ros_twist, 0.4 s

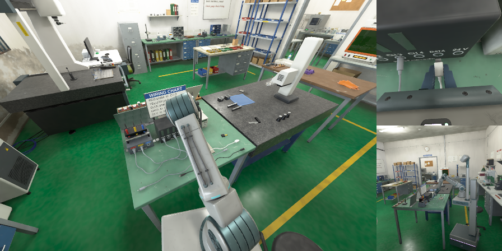R 679 32 42, 56 18 -81, 30 -95 0, 17. Base. Head -10 42. Camera 6 136 748, 73 -13 -67, -17 -98 0

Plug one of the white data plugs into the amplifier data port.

twist: {linear: {x: 0.043, y: 0.013, z: -0.001}, angular: {x: 0.00, y: 0.00, z: 0.00}}
gripper: {position: 0.000}
cmd_vel: {linear: {x: 0.000, y: 0.000}, angular: {z: 0.000}}
head: {pan: 0.00, tilt: 0.00}
